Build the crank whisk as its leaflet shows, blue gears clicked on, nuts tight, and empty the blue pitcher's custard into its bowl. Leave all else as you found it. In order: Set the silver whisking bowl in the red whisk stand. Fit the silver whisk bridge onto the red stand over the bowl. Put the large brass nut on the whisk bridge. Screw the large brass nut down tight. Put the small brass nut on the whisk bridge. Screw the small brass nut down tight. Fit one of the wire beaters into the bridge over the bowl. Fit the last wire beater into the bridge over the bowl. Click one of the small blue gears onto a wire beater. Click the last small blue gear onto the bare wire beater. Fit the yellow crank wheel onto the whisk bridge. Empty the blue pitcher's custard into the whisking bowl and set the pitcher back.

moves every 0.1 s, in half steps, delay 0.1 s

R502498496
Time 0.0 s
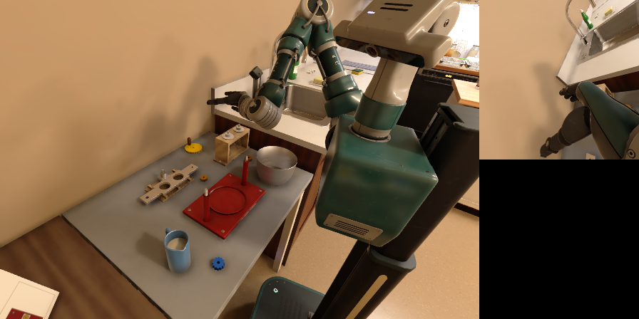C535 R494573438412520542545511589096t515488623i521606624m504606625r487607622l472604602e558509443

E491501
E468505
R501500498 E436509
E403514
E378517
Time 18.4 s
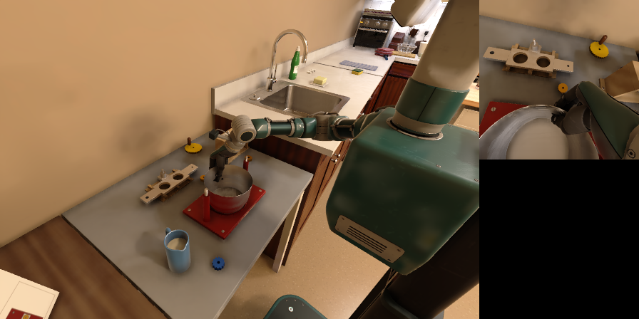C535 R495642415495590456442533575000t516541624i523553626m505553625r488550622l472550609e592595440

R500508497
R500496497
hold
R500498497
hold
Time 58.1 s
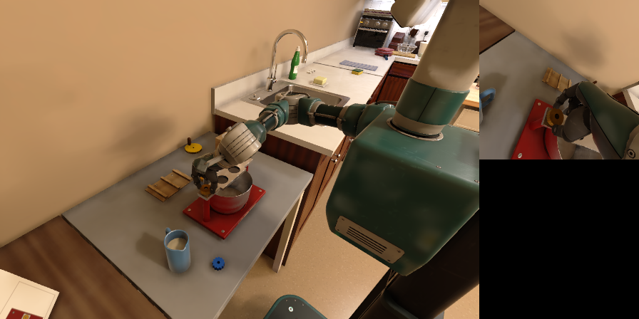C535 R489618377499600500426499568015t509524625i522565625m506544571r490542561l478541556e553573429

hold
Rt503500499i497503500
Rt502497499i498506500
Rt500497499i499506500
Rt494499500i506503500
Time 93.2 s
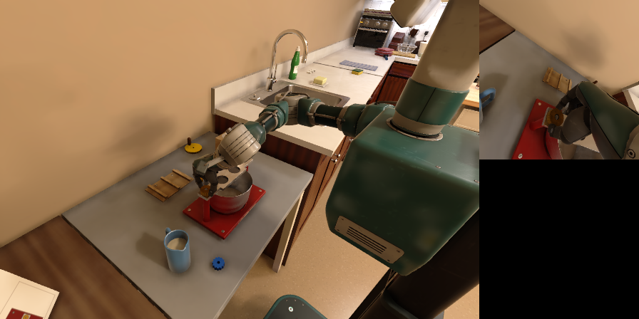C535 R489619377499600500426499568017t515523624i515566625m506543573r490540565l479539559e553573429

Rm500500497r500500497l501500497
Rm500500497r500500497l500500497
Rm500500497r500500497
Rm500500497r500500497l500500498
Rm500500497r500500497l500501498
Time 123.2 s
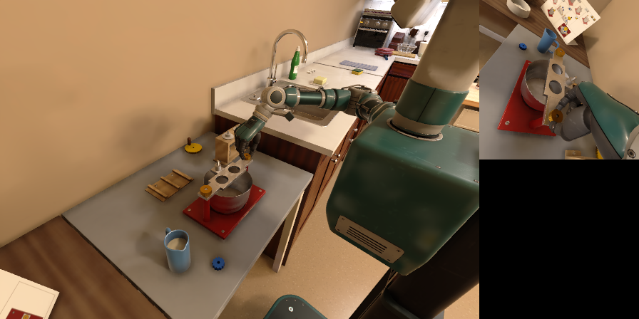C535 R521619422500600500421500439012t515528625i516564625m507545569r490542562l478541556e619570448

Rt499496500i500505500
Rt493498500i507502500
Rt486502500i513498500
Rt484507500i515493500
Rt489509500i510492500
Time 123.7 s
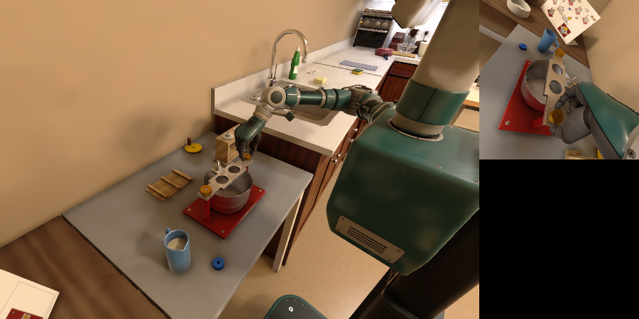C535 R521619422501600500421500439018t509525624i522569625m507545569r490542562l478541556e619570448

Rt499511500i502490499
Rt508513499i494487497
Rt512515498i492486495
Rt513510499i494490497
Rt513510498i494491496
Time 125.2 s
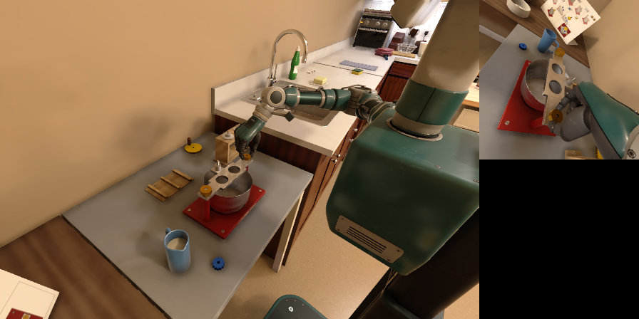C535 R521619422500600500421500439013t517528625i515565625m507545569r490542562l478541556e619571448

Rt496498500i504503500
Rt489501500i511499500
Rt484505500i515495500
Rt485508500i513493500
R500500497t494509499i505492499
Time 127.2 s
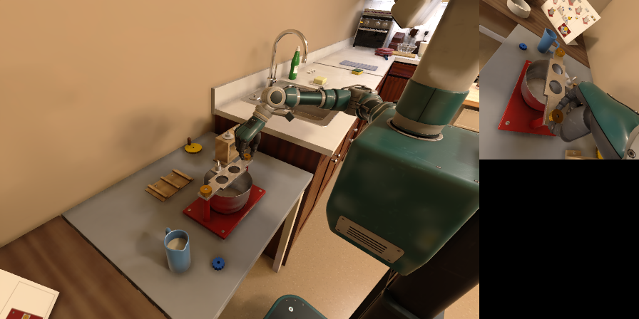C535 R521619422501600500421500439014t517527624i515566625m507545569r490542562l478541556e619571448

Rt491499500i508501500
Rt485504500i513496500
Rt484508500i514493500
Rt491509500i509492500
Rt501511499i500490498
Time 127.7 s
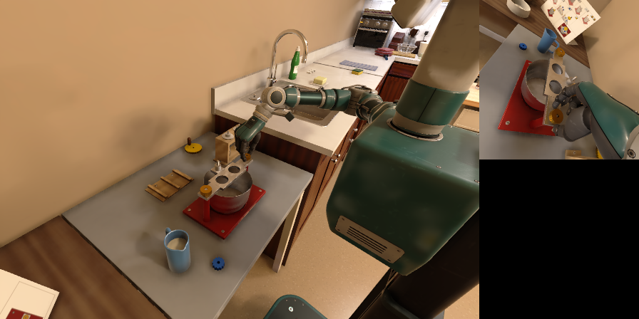C535 R521619422501600500421500439013t502528625i528566625m507545569r490542562l478541556e619571448

Rt509514498i493487496
Rt512515497i492486495
Rt513509499i494490497
Rt514509499
Rt514510498i494490496
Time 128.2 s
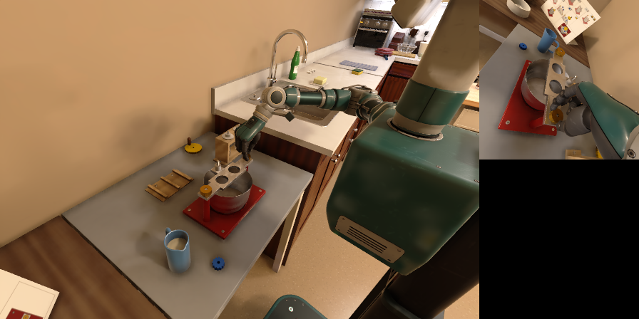C535 R521619422501600500421500439003t501534624i528558625m507545569r490542562l478541556e619571448

Rt514512497i494490495
Rt514513496i494489495
Rt514514495i494488495
Rt513516495i494487495
hold
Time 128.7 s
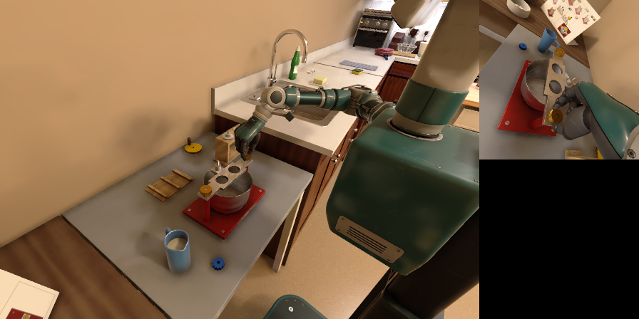C535 R521619422500600500421500439010t509529625i522563625m507545569r490542562l478541556e619571448

Rt510518494
Rt504499499i499502500
Rt503496499i499505500
Rt500496500
Rt494498500i505503500
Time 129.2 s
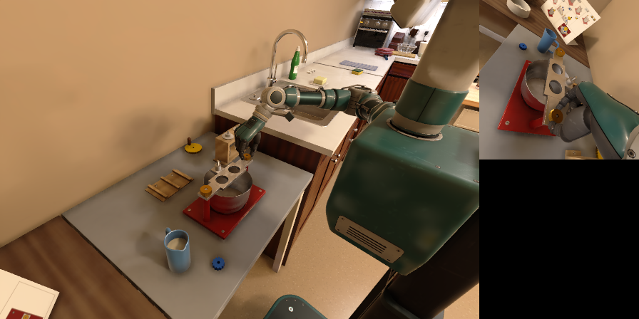C535 R521619422501600500421500439015t517526624i515567625m507545569r490542562l478541556e619571448

Rt487502500i512499500
Rt484506500i515494500
Rt487508500i511492500
Rt496510500i503491499
Rt506513499i495488497
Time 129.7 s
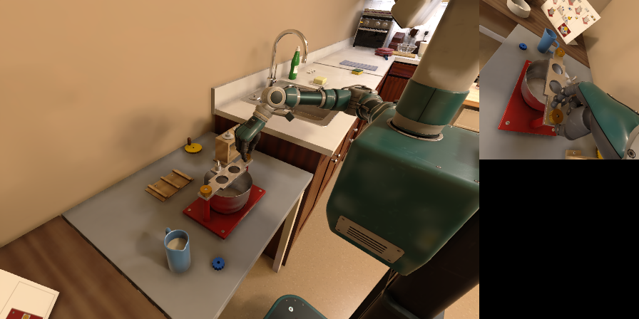C535 R521619422501600500421500439011t500529625i531564625m507545569r490542562l478541556e619571448

Rt512515498i492485495
Rt514510499i494490497
hold
Rt513510498i494490496
Rt513512496
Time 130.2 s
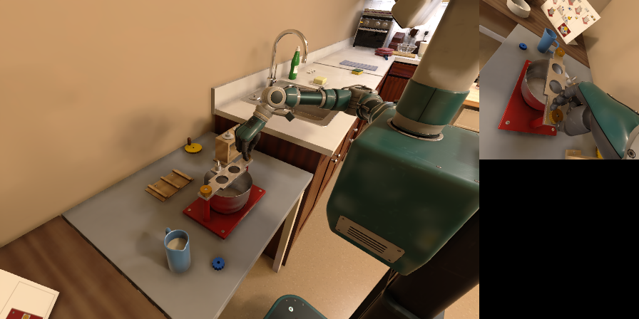C535 R521619422500600500421500439005t503532625i528559625m507545569r490542562l478541556e619570448

Rt513513496i493490495
Rt514514495
Rt513516495i494488495
Rt512517495i495487495
hold
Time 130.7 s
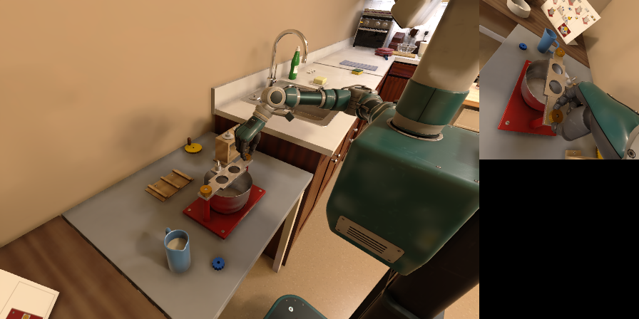C535 R521619422500600500421500439011t511528625i521563625m507545569r490542562l478541556e619571448

Rt503501499i497501500
Rt501497499i499504500
Rt501496499i499505500
Rt497497500i502503500
Rt490500500i509500500
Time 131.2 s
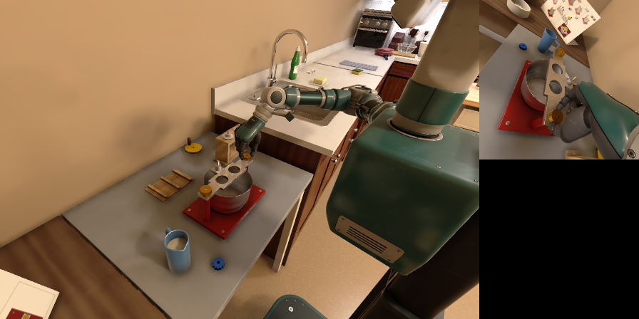C535 R521619422501600500421500439016t517525624i515568625m507545569r490542562l478541556e619571448

Rt485505500i515496500
Rt485508500i515493500
Rt492509500i507492499
Rt502511499i498489498
Rt510514498i492486496
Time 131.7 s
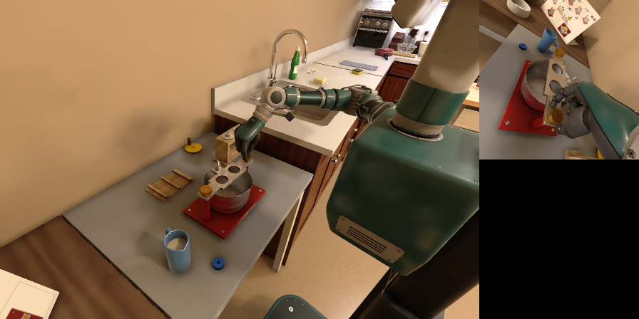C535 R521619422501600500421500439008t499531624i532562625m507545569r490542562l478541556e619571448

Rt512515498i492487496
Rt513510499i494490497
Rt514510498i495490496
Rt514510497i494490495
Rt514512497
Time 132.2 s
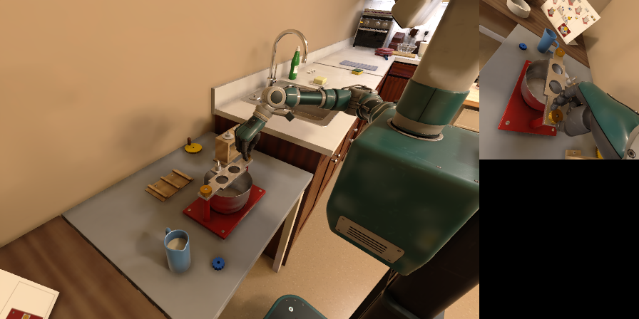C535 R521619422500600500421500439005t502533625i527559625m507545569r490542562l478541556e619570448

Rt514513496i493489495
Rt514515495i494488495
R500500497t513516495i495487495
Rt511517494
hold
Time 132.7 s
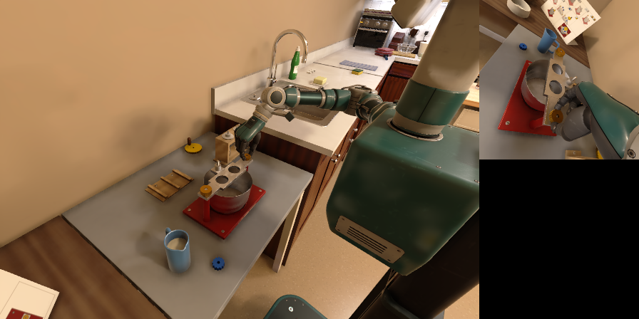C535 R521619422501600500421500439012t513528625i518564625m507545569r490542562l478541556e619571448

Rt502499499i498503500
Rt501496500i498505500
Rt499496500i500505500
Rt493498500i506502500
Rt486503500i513497500
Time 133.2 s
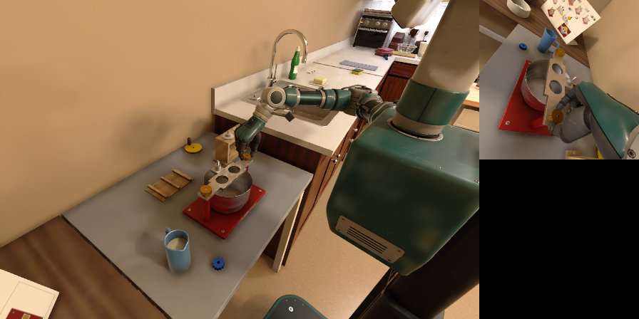C535 R521619422501600500421500439017t517525624i515569625m507545569r490542562l478541556e619571448

Rt484507500i515493500
Rt489509500i510492500
Rt499510500i502491499
Rt507513499i494487497
Rt512515497i492485495
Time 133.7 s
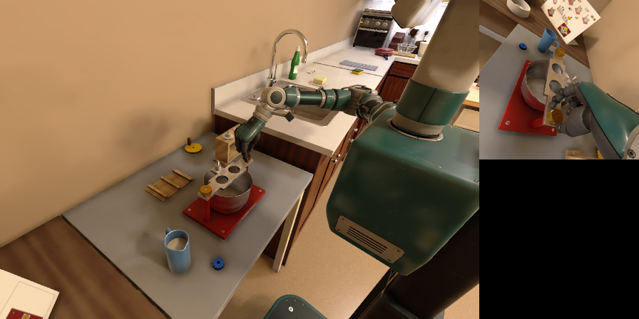C535 R521619422501600500421500439006t499532625i531561625m507545569r490542562l478541556e619571448

Rt513510499i494490497
Ri494491496
Rt513510498i493491496
Rt513511497i493490495
Rt514513496i494489495
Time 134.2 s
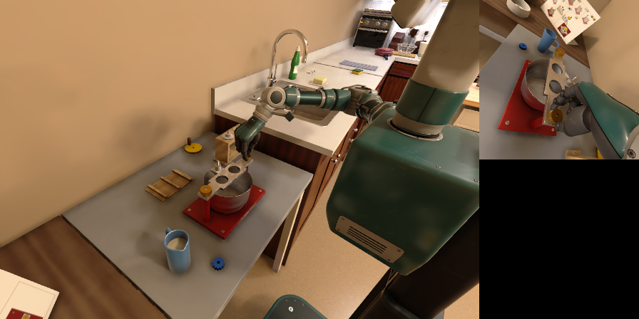C535 R521619422501600500421500439006t504532625i527560625m507545569r490542562l478541556e619571448

Rt514514495i495489495
Rt513516495i495488495
Rt512517494i496487495
hold
Rt503500499i497502500
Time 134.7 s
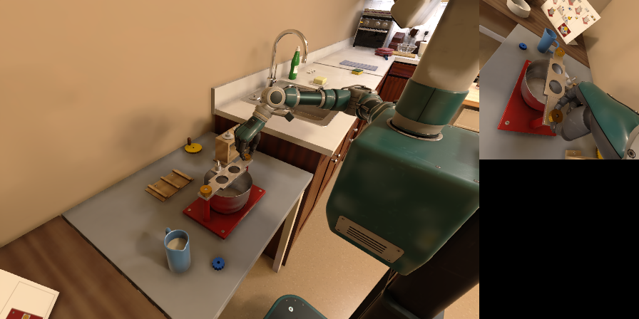C535 R521619422500600500421500439012t513528625i518564625m507545569r490542562l478541556e619571448

Rt502497499i498505500
Rt501496500
Rt496497500i503503500
Rt489501500i511499500
Rt484505500i515495500
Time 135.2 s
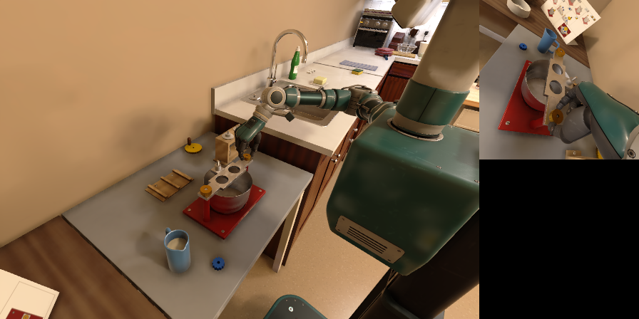C535 R521619422501600500421500439018t516524624i516569625m507545569r490542562l478541556e619571448

Rt486508500i513493500
Rt495509500i505492499
Rt505512499i497488498
Rt511515498i492485496
Rt513511499i493489497
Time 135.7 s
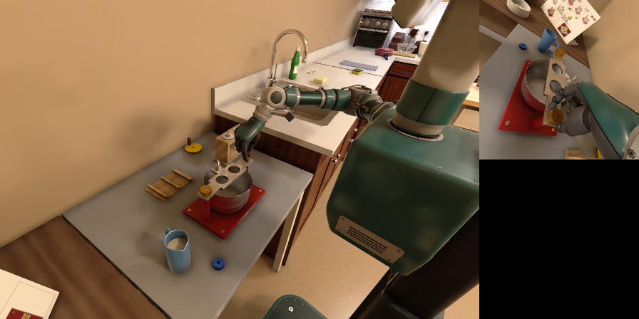C535 R521619422501600500421500439004t500533624i530559624m507545569r490542562l478541556e619571448

Rt513510499
Rt513510498i494491496
Rt513512497i494490495
Rt513513496i493490495
Rt514514495i494489495
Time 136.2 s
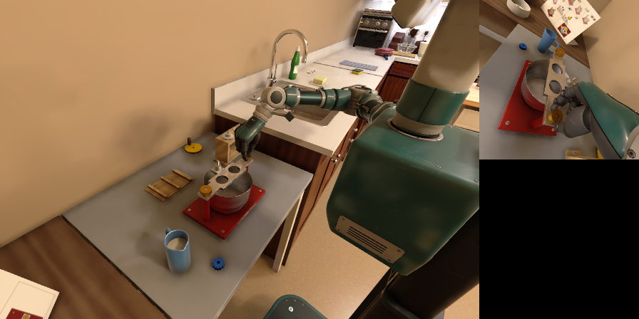C535 R521619422501600500421500439008t505530625i526560625m507545569r490542562l478541556e619571448

Rt513516495i494488495
hold
Rt509518494
Rt503501499i497501500
Rt502498499i498503500
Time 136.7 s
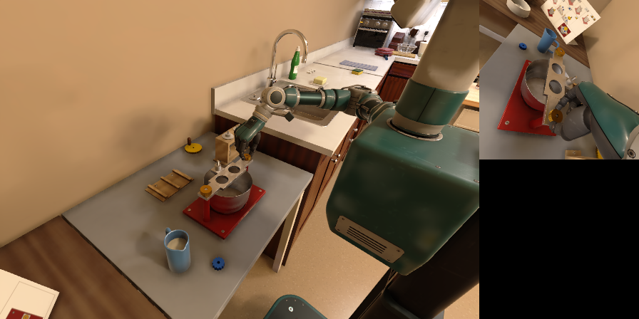C535 R521619422500600500421500439012t515528625i517564625m507545569r490542562l478541556e619571448

Rt502496500i499505500
Rt499497500i501504500
Rt492500500i508501500
Rt485504500i513496500
Rt484508500i515493500
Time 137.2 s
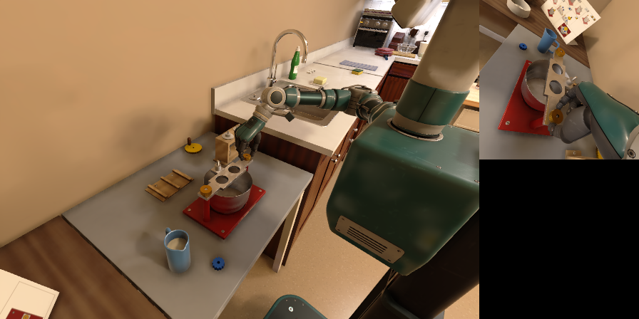C535 R521619422501600500421500439019t514524624i518570625m507545569r490542562l478541556e619571448

Rt491509499i509492499
Rt501511499i500490498
Rt509513498i493487496
Rt512515498i492486496
Rt513510499i494490497
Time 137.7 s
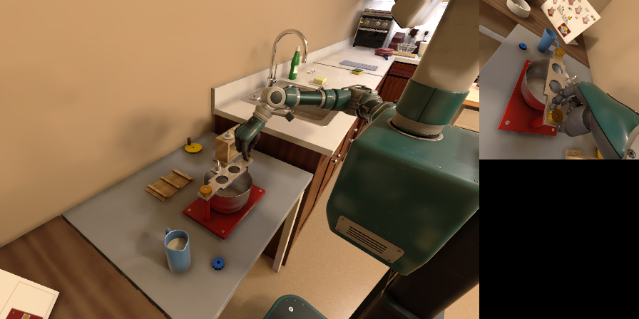C535 R521619422501600500421500439003t501534624i529558624m507545569r490542562l478541556e619571448

Rt513510499
Rt514510498i494490496
Rt514512496i493490495
Rt515513496i493490495
Rt514514495i494489495
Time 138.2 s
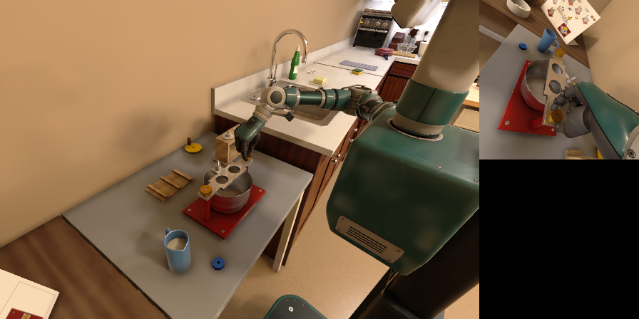C535 R521619422500600500421500439007t505531625i525560625m507545569r490542562l478541556e619571448

Rt513516495i495487495
Ri496486495
Rt510517494
Rt504499499i498502500
Rt503496499i499505500
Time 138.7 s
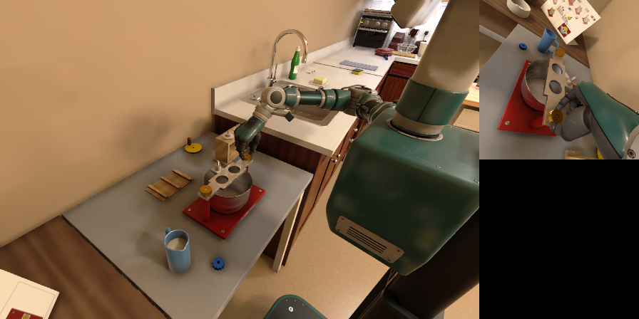C535 R521619422500600500421500439012t515528625i515564625m507545569r490542562l478541556e619571448

Rt500496500i500505500
Rt494498500i505502500
Rt487502500i512498500
Rt484507500i515494500
Rt488509500i512492500
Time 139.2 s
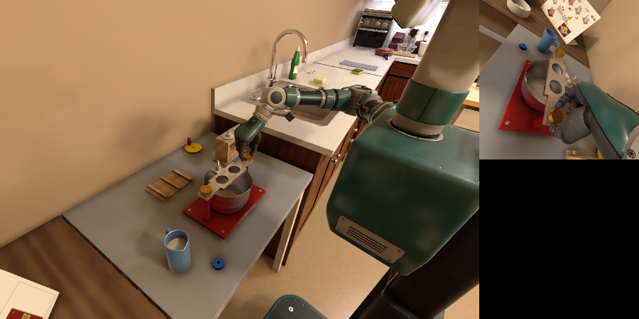C535 R521619422501600500421500439018t510524624i521569625m507545569r490542562l478541556e619571448

Rt497510500i504491499
Rt506512499i495488497
Rt511515498i491486495
Rt514511499i494490497
hold
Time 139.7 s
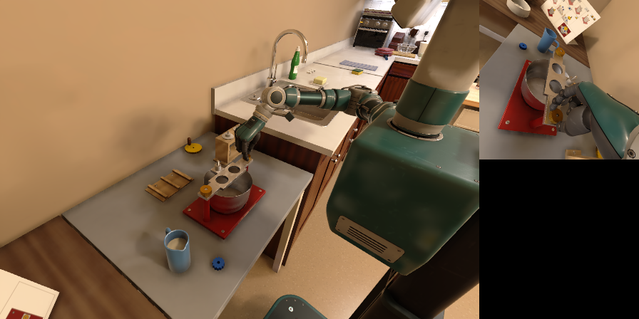C535 R521619422501600500421500439003t501534624i529558624m507545569r490542562l478541556e619571448

Rt514510498i495490496
Rt513512497i493490495
Rt514513496i493490495
Rt514514495i493489495
Rt513515495i494488495
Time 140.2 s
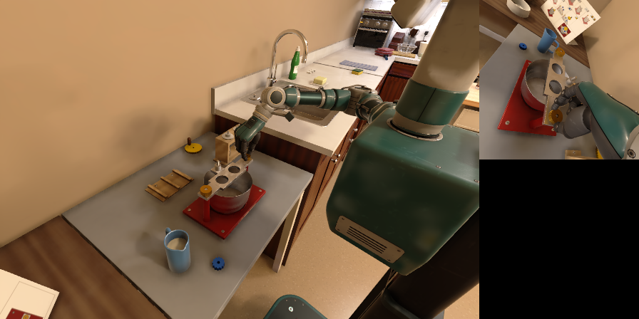C535 R521619422501600500421500439009t506530625i524561625m507545569r490542562l478541556e619571448

Rt511517494i495487495
Rt509517494
Rt504500499i498501500
Rt502497499i499504500
Rt501496500i499505500
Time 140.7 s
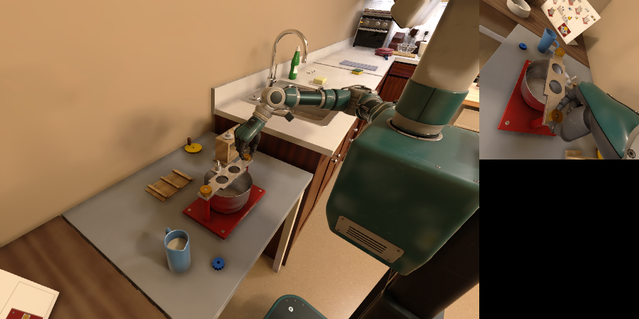C535 R521619422500600500421500439013t516528624i515565625m507545569r490542562l478541556e619571448

Rt497498500i503504500
Rt490500500i509501500
Rt484505500i514496500
Rt485508500i514492500
R500500497t492509500i507491500
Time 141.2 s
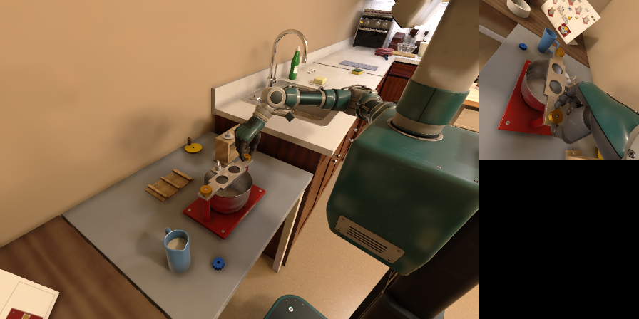C535 R521619422501600500421500439016t507526624i524568625m507545569r490542562l478541556e619571448

Rt503511499i499489498
Rt511514498i493486496
Rt512515498i492487496
Rt513510499i493490496
Rt514510499
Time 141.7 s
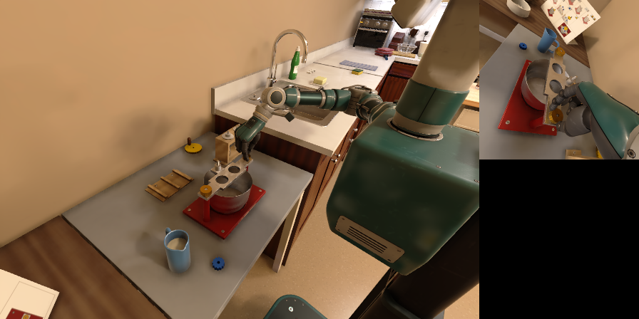C535 R522619422501600500421500439003t501534624i529558625m507545569r490542562l478541556e619571448

Rt514511497i494490495
Rt514512496i494490495
Rt514514495i493489495
Rt513515495i494488495
Rt512516495i495487495
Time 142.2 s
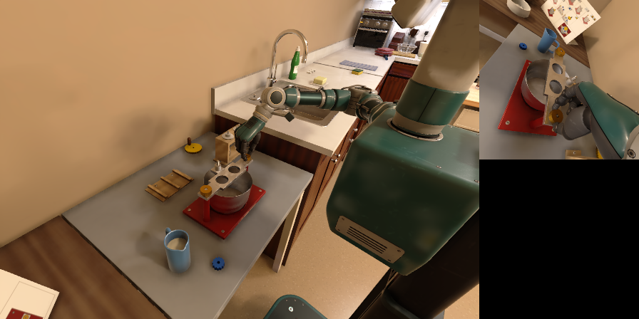C535 R521619422501600500421500439010t508529625i523562625m507545569r490542562l478541556e619571448

hold
Rt508518494
Rt502499499i498503500
Rt501496499i498505500
Rt499496500i500505500
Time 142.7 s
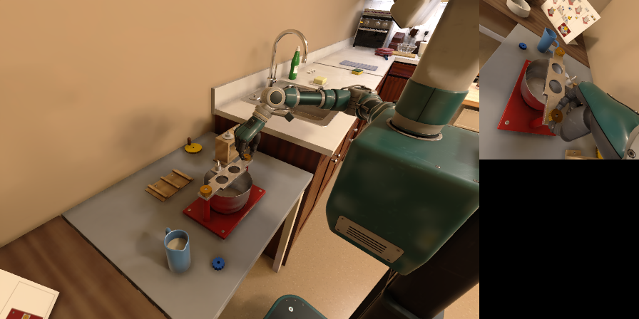C535 R521619422500600500421500439013t517528624i516565625m507545569r490542562l478541556e619571448

Rt493499500i506502500
Rt486503500i513498500
Rt484507500i515493500
Rt489508500i510492500
Rt499510500i502490499
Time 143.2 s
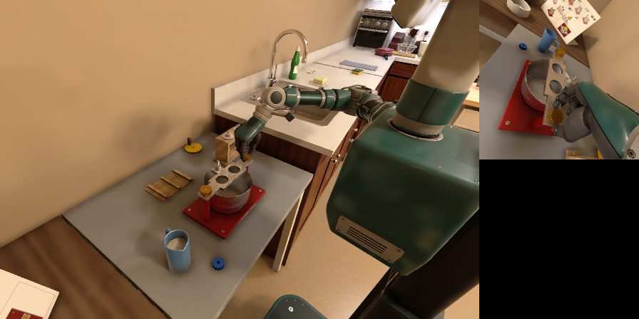C535 R521619422501600500421500439014t503527624i528567625m507545569r490542562l478541556e619571448

Rt508513499i495487497
Rt512515498i492486495
Rt513510499i493490497
Rt513510498i494490496
Rt513510498i494490496
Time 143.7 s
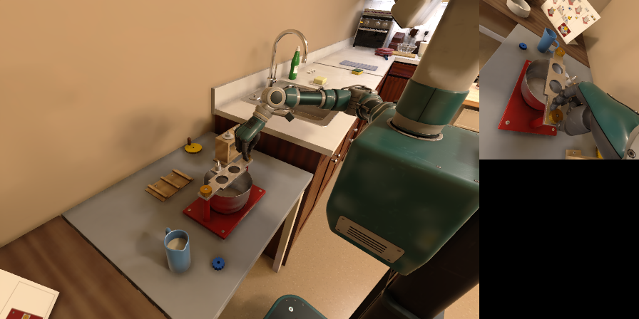C535 R521619422501600500421500439003t502534625i528559625m507545569r490542562l478541556e619571448

Rt514511497i494490495
Rt514513496i493489495
Rt514514495i494489495
Rt513515495i494487495
Rt512516495
